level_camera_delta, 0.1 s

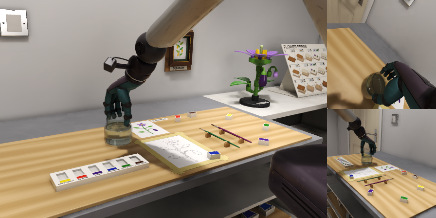R -117 269 798, 0 100 -1, -70 1 72, 61, tips 16 10 125, 21 86 125, 4 86 125, -12 80 122, -27 82 109. Base. Camera 359, 1 28 96, 100 -4 0

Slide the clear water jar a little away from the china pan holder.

R499502500500500500485t501522497i499486499m500492499r500500500l500500500 B500500500
